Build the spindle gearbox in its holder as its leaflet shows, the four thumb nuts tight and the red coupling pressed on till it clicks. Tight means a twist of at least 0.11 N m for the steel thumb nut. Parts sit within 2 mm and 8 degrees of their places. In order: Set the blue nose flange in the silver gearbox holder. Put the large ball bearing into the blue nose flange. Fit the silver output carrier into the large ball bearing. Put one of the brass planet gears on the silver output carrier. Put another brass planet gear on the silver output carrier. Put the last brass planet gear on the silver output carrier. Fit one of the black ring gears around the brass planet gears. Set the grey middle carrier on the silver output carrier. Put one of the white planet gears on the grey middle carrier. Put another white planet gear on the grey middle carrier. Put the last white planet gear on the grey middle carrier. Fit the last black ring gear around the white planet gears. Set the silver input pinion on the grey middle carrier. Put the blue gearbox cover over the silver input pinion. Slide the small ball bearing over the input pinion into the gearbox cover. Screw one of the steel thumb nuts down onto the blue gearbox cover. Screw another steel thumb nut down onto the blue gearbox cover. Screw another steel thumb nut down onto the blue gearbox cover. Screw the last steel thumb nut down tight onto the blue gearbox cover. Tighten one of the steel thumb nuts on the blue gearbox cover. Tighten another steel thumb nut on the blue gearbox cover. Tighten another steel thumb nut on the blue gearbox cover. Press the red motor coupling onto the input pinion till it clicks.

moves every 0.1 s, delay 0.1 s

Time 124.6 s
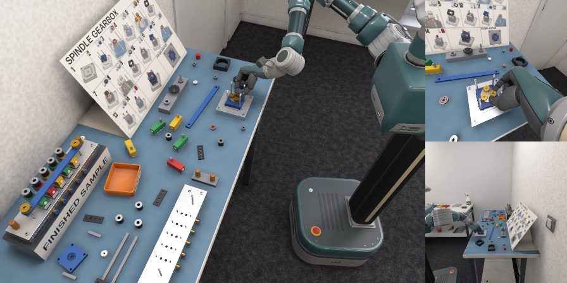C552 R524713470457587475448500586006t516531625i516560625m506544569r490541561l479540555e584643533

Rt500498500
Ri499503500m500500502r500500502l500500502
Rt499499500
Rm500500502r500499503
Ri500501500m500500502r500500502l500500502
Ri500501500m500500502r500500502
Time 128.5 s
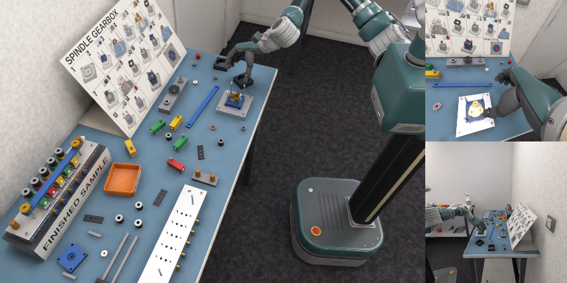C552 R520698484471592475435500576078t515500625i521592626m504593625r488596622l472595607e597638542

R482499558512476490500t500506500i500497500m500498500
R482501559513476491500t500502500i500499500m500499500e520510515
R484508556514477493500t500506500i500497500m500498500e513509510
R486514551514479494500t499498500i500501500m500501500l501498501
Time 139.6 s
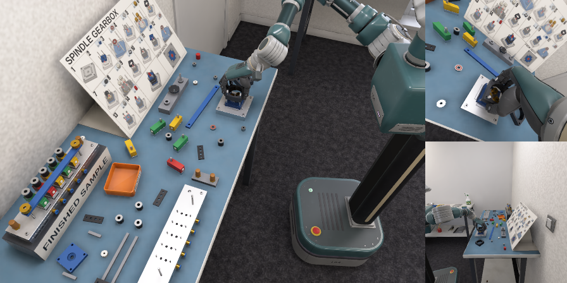C552 R519711467499600497406500534051t515512624i520578625m504579625r487580622l472574610e583639530

Rt498513499i500496500r500498500
Rt498514499i500495500m500495499
hold
Rt498512498
Rt498509499i500497499m501496499
R501499499500500501500t498508499i500498499
R501499500499500501500t498507499
R501499500498499502500t498511499i500497500
R501499500497499503500t499514498i500496500m500495499
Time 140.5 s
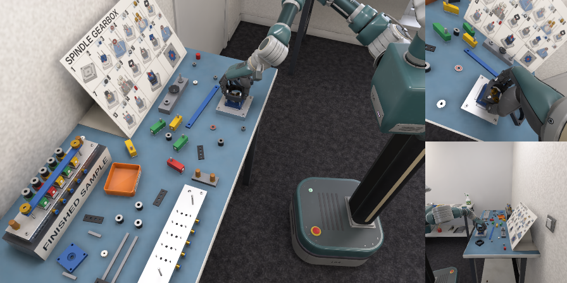C552 R519711467498600496406499534051t515512624i521578625m505579625r487580622l472574610e583640531

R502499500497499503500t499516498i500495500
R501499500497499503500r500498499
R501499500497499502500t498514498
R501499500497499502500t498512499i500496500
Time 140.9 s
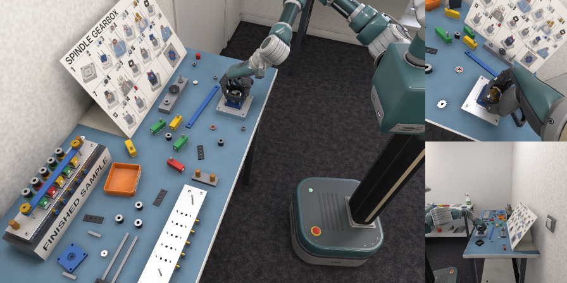C552 R519711467494600492406497533051t515513624i521577625m504579625r487580622l472574610e585641533

Rt498510499i500497500m500496499
Rt498509499r500499500
R501501499500500501500i500498499
R501503499t498508499
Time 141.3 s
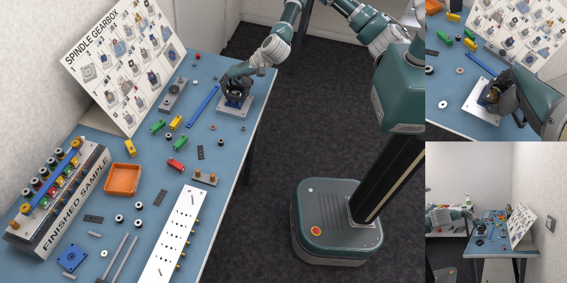C552 R519711467493599490405496532051t515512624i521578626m504579625r487580621l472574610e586642535

R501505500i500498500
R501505500t498512499i500496500
R501505499t498516498i500495499m501495499
R501504499i500495499
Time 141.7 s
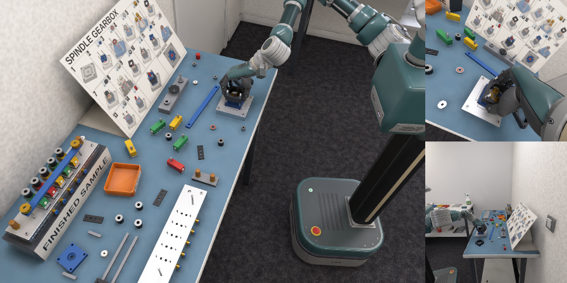C552 R519713467492599489406496533051t515512624i521577625m504578625r487580621l472574610e586643535

R500504498t498514498
R500504498t498513499
R500504498i499496500
R500504499
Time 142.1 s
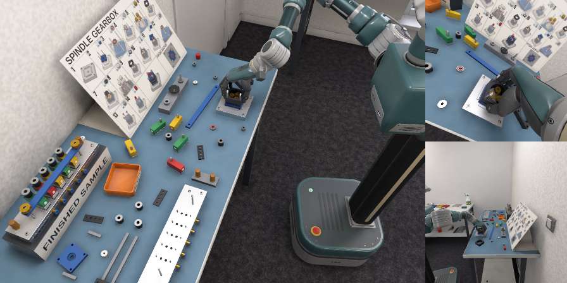C552 R519715467492599490406496533051t515512624i521577625m505578625r487580621l472574610e585644535

R501504499t499513499i500497500m500496500
R501504499t499512499
Rt499511499i500498500
Rt499510499m500496499
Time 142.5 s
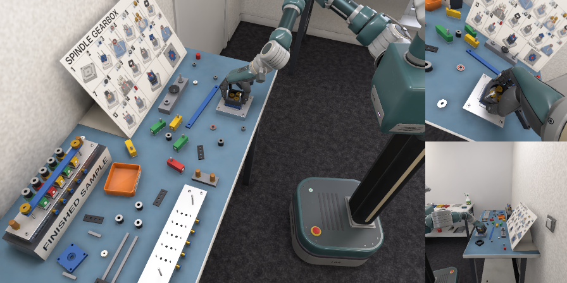C552 R519717467492599489406495533051t515512625i521577625m504579625r487580621l472574610e584645535

Rt499509499i500498500
hold
Rt499510499
R501502499t500514499i500497500
Rt500515498i500496499m500496499
hold
Rt500513499
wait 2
R501503499t500507500i500498500m500498500
Rt500501500i500501500m500500501r500501500
Rt500499500m500501500l500501500
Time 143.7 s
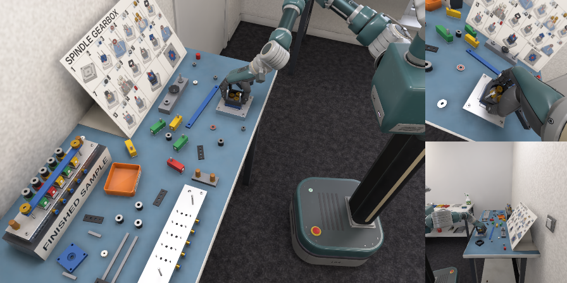C552 R519717467492599489406495532052t515511624i521577625m504579625r487580621l472574610e584645535

Rt500499500i500502500m500502500r500502500l500502500
Rt500499500i500502500m500502499r500503500l500503500
Rt500499500i500503500m500503500r500503500l500504500
Rt500494500i500509500m500508500r500507500l500512500
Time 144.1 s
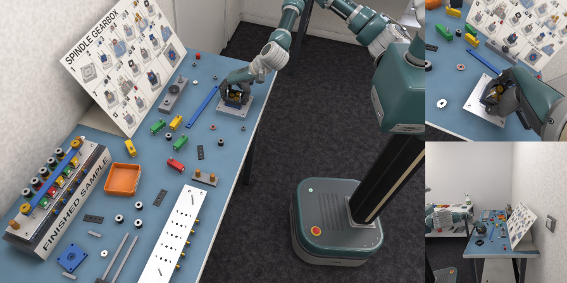C552 R519718467492599489406496532057t515509624i521580625m504581625r487583621l472577610e584645534

Ri500509500l500513499
Rt500497500i500505500
hold
R501494499t500501500
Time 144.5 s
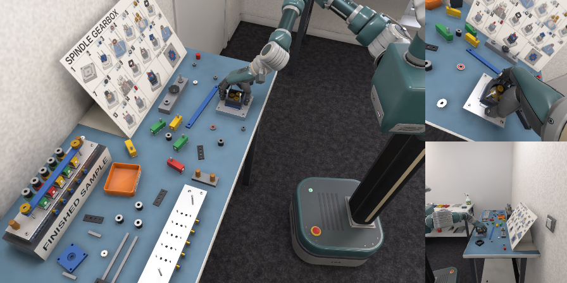C552 R519718467492599489405496532070t515504624i521589625m504588625r487589621l473589609e584645534

R501486499
R500478499
R501474499e507487501
R501472499e508486502
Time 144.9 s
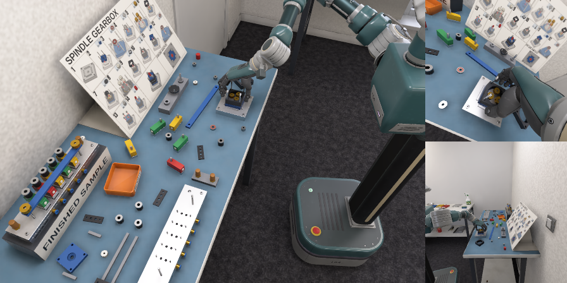C552 R519712466492599489405496532069t515504624i521588625m504589625r487589621l473589609e585643535

R501472499e507487501
R500475499e506490501
R500479499e505492501
R501486499e504495501
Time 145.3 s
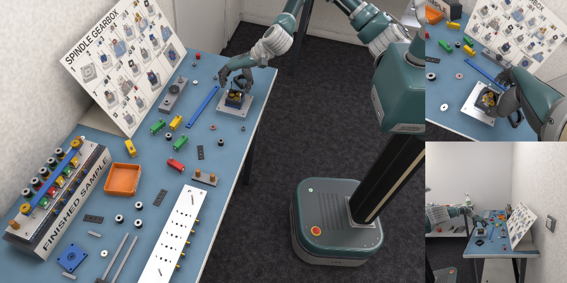C552 R519701467492599489406496532069t515504624i521588625m504589625r487589621l473589609e588638535

hold
R501498499
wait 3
Rt500499501i500503501m500501501r500499500
Rt500493501i501508501m501506501r500484497l501495501
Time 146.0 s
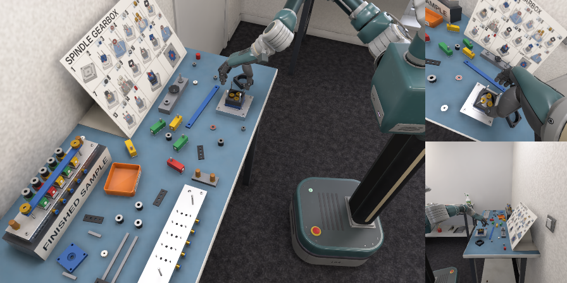C552 R519699467492599489406496533069t515504624i521589625m504589625r487589621l473589609e589636535

Rt501488500i502513500m501512501r501459479l504469497
Rt501486498i503512499m502514500r502457459l507451476
Ri502508498m502511499r503471455l505462455
Rm501506499r502491471l501487457
